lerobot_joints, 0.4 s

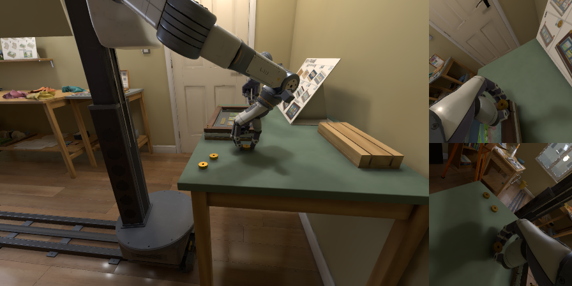R joints 49 42 -76 71 85 -99 -149, 434 -315 816, 1 0 -100, -100 5 -1, 20, tips 15 29 125, 24 64 125, 6 63 126, -10 40 66, -21 39 59. L joints 58 5 -81 60 42 -112 150, 555 96 865, 0 0 -100, 12 -99 0, 20, tips 15 -28 125, 24 -62 126, 6 -63 126, -10 -41 66, -21 -39 60. Torso joints 808. Base. Camera 302 -887 1078, 4 92 -40, 100 -6 -3
{"right_j1.pos": 49.4, "right_j2.pos": 42.0, "right_j3.pos": -75.6, "right_j4.pos": 71.4, "right_j5.pos": 84.7, "right_j6.pos": -99.3, "right_j7.pos": -149.0, "right_grip.pos": 21, "right_thumb_x.pos": 15.1, "right_thumb_y.pos": 28.6, "right_thumb_z.pos": 124.7, "right_index_x.pos": 24.0, "right_index_y.pos": 64.2, "right_index_z.pos": 125.5, "right_middle_x.pos": 6.4, "right_middle_y.pos": 62.9, "right_middle_z.pos": 125.8, "right_ring_x.pos": -9.7, "right_ring_y.pos": 40.2, "right_ring_z.pos": 65.8, "right_little_x.pos": -21.4, "right_little_y.pos": 39.5, "right_little_z.pos": 59.3, "left_j1.pos": 58.1, "left_j2.pos": 5.1, "left_j3.pos": -81.1, "left_j4.pos": 59.7, "left_j5.pos": 41.9, "left_j6.pos": -111.8, "left_j7.pos": 150.4, "left_grip.pos": 21, "left_thumb_x.pos": 15.0, "left_thumb_y.pos": -28.0, "left_thumb_z.pos": 124.8, "left_index_x.pos": 24.0, "left_index_y.pos": -62.3, "left_index_z.pos": 126.0, "left_middle_x.pos": 6.0, "left_middle_y.pos": -63.2, "left_middle_z.pos": 125.8, "left_ring_x.pos": -9.9, "left_ring_y.pos": -40.5, "left_ring_z.pos": 66.0, "left_little_x.pos": -21.3, "left_little_y.pos": -39.2, "left_little_z.pos": 59.8, "t1.pos": 807.8, "forward.pos": 0.0, "left.pos": 0.0, "turn_left.pos": 0.0}

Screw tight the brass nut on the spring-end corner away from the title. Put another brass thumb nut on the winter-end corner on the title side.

{"right_j1.pos": 49.9, "right_j2.pos": 42.9, "right_j3.pos": -75.2, "right_j4.pos": 73.5, "right_j5.pos": 85.3, "right_j6.pos": -100.3, "right_j7.pos": -147.8, "right_grip.pos": 3, "right_thumb_x.pos": 17.3, "right_thumb_y.pos": 49.4, "right_thumb_z.pos": 117.9, "right_index_x.pos": 21.8, "right_index_y.pos": 54.0, "right_index_z.pos": 122.4, "right_middle_x.pos": 5.3, "right_middle_y.pos": 51.6, "right_middle_z.pos": 121.5, "right_ring_x.pos": -9.6, "right_ring_y.pos": 40.2, "right_ring_z.pos": 60.7, "right_little_x.pos": -20.5, "right_little_y.pos": 39.5, "right_little_z.pos": 56.0, "left_j1.pos": 58.7, "left_j2.pos": 8.1, "left_j3.pos": -84.7, "left_j4.pos": 66.3, "left_j5.pos": 40.0, "left_j6.pos": -109.1, "left_j7.pos": 144.2, "left_grip.pos": 3, "left_thumb_x.pos": 17.0, "left_thumb_y.pos": -49.0, "left_thumb_z.pos": 117.7, "left_index_x.pos": 21.8, "left_index_y.pos": -49.9, "left_index_z.pos": 121.6, "left_middle_x.pos": 6.1, "left_middle_y.pos": -54.0, "left_middle_z.pos": 121.1, "left_ring_x.pos": -9.8, "left_ring_y.pos": -40.5, "left_ring_z.pos": 60.8, "left_little_x.pos": -20.3, "left_little_y.pos": -39.3, "left_little_z.pos": 56.5, "t1.pos": 808.4, "forward.pos": 0.1, "left.pos": 0.0, "turn_left.pos": 0.0}
